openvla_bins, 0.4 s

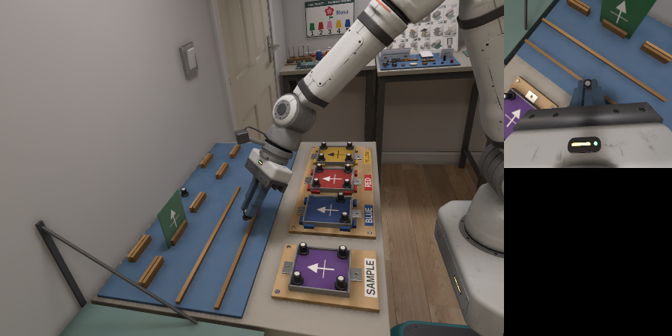R -6 88 751, -41 88 23, -41 -40 82, 13. Base. Camera 506, -13 -86 -48

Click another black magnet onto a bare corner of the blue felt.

194 104 153 128 128 128 1 128 128 128
